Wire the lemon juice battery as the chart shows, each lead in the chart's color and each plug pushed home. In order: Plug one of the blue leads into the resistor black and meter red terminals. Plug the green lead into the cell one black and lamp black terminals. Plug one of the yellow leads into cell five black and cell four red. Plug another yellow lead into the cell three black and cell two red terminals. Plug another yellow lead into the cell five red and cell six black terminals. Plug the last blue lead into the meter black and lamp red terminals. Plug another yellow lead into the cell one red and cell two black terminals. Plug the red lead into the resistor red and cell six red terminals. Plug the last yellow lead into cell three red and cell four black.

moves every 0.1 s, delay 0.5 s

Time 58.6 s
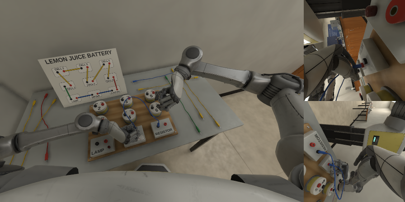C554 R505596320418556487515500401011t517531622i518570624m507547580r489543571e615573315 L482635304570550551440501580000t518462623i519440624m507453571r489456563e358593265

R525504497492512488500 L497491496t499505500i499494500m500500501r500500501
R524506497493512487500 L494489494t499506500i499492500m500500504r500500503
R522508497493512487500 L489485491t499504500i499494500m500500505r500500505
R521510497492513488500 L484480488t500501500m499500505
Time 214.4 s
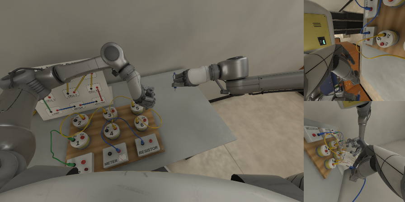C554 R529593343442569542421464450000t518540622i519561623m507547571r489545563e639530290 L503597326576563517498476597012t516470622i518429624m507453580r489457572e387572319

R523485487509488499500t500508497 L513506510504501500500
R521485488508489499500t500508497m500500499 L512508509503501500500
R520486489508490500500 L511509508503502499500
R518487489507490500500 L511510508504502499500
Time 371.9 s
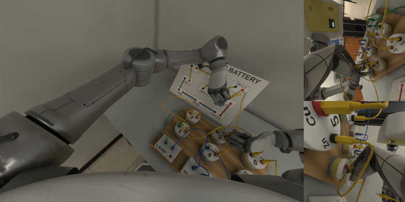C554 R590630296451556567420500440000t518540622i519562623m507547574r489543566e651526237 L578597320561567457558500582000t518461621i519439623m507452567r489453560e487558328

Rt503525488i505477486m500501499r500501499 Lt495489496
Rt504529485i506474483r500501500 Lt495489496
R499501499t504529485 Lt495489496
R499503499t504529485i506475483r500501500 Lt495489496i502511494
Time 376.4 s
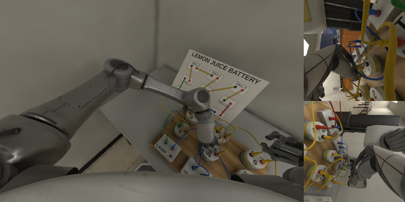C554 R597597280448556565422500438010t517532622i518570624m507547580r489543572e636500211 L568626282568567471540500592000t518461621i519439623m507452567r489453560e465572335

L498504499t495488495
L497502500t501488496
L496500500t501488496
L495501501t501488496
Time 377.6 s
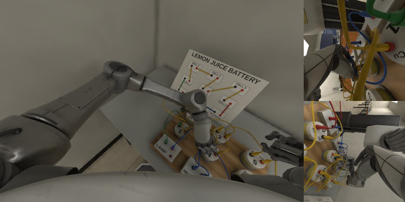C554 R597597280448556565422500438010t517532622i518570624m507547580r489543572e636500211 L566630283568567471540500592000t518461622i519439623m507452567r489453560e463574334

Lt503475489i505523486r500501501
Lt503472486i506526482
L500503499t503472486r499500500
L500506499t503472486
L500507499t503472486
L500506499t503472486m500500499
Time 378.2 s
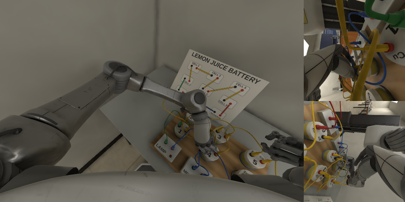C554 R597597280448556565422500438010t517532622i518570624m507547580r489543572e636500211 L566630283568567471540500592000t518461621i519439623m507452568r489453560e463574335

L500508499t503472486
L500509499t503472486
L500510499t503472486
L500509499t503472487
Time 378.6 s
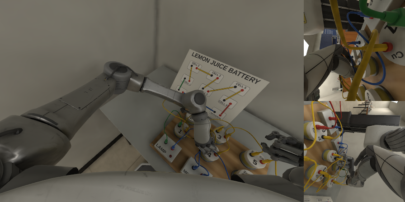C554 R597597280448556565422500438010t517532622i518570624m507547580r489543572e636500211 L566631283568567471540500592000t518460621i519439623m507452568r489454561e463575334

Lt503472487
Lt503472487
Lt503472487
Lt503472487
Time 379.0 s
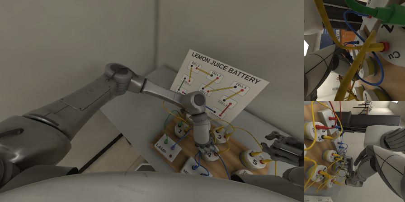C554 R597597280448556565422500438010t517532622i518570624m507547580r489543572e637501212 L566633283568567470540500592000t518460621i519440622m507452567r488453560e464576334

R501499499t500498500i500502500 Lt503472488i505524485m500500501
R506497497t499494500i499505500 Lt501481493i503516491m500501504r501501502
R513494494500501499500t499491500i499508499 L499507499t499497499i500501499m499502508r501503507
R521485491500502499500t499491500i499508499 L499505499t499507502i499491502m499501507r500502507
R527476489500502500500 L499502499t499508502i498490502m500500507r500501507
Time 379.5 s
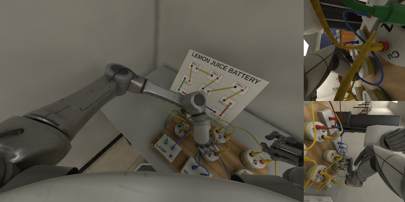C554 R597597281448556565422500438010t517532622i518570624m507547580r489543572e637501212 L567633283568567470540500592000t518461621i519440622m507452567r488453560e464576334

R529467488500502500500 L498497499t498508501i498491502m500500505r500500508
R528462488500503500500 L496493500t499504500i499497500
R527461489500503500500 L493489501t500501500m500500502r500500505
R525465490 L489484503t500502500i500498500
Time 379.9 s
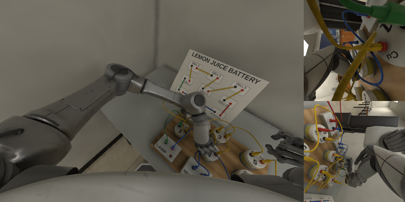C554 R602595279449556565421500438020t516525622i517576623m507547581r489543572e636499211 L566633283568567471540500592000t518461621i520439622m507453573r489456565e464576334

R518474493501501500500 L485476505t499505500i499495500r500500499
R511484495 L482469505500501499500t499508500i499492500r500500498
R504492497500501500500 L483462503499502498500t499508500i499493500r500500497
L485456500498503497500
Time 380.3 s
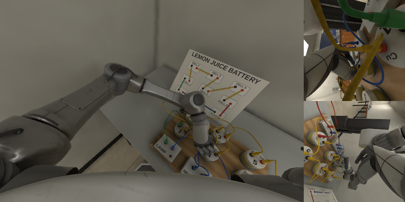C554 R614581274452557567419500441026t515521622i517580623m507547581r489543572e628493204 L565632283568567471540500592012t516469622i518429624m507454579r489456573e463576334

L485453497498503497500i500498500
R499500499 L484452495498504497500
L479453494498504497500
L475455493498504497500
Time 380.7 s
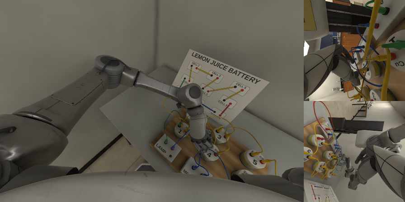C554 R622572272453556568418501443026t515521622i517580623m507547581r489543572e623489201 L559621285569566470540499592021t515475622i517423623m507453580r489456573e456570337

L472456492498504497500e477479503
L470457492498504497500
L471459492498504497500
L474463492498504497500
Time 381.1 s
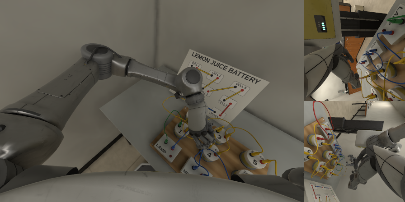C554 R622572272453556568418500443026t515521622i517580623m507547581r489543572e623489201 L552601284570563466544500590026t515479622i517420624m507453580r489456571e449560340

L481473494498503497500
L488483496
L494492498
hold
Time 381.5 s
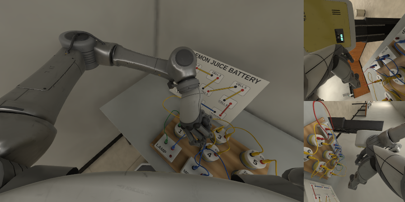C554 R622571272453556568418500443026t515521622i517580623m507547581r489543572e623489201 L541582281571559461549499587026t515479622i517420624m507453580r489456571e439550341

hold
hold
hold
hold
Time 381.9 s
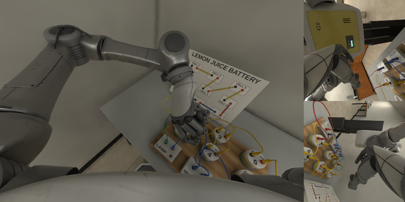C554 R622571272453556568418500443026t515521622i517580623m507547581r489543572e623489201 L534572279571556458551499586026t515479622i517420624m507453580r489456571e432546341

hold
hold
hold
hold
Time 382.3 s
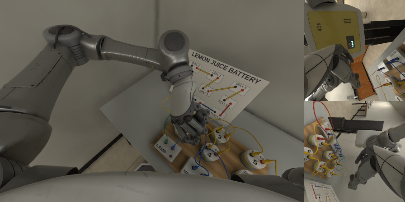C554 R622572272453556568418500443026t515521622i517580623m507547581r489543572e623489201 L534572279571556458551500586026t515479622i517420624m507453580r489456571e431546341

hold
hold
hold
hold
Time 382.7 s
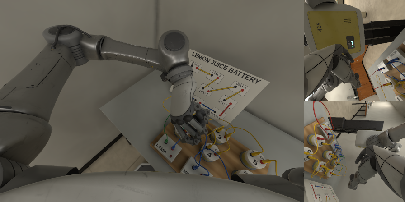C554 R622571272453557568418500443026t515521622i517580623m507547581r489543572e623489201 L534572279571556458551500586026t515479622i517420624m507453580r489456571e431546341

done
